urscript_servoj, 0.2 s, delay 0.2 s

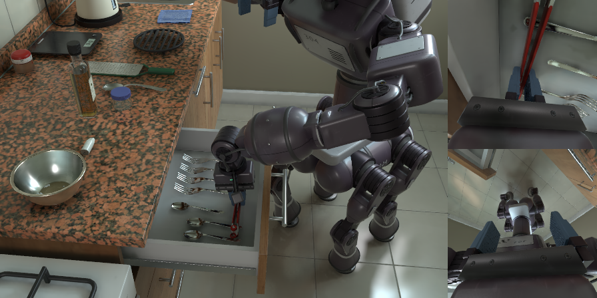R joints 139 65 -55 135 -53 99 -72, 451 -86 357, 0 0 -100, 0 -100 0, 94. L joints 121 60 -100 93 96 -74 103, 737 178 29, -10 10 -99, 70 -70 -14, 12. Torso joints 87. Camera 1300 836 880, -48 -61 -62, -78 63 -1
servoj([2.4194, 1.1283, -0.9625, 2.3488, -0.9216, 1.7288, -1.2640]) # right
rq_move(0) # right
servoj([2.1097, 1.0500, -1.7397, 1.6268, 1.6787, -1.2893, 1.7906]) # left
rq_move(223) # left
set_torso([0.087])

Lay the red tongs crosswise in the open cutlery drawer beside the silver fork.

servoj([2.1103, 1.0503, -1.7392, 1.6270, 1.6789, -1.2907, 1.7907]) # left
rq_move(102) # left
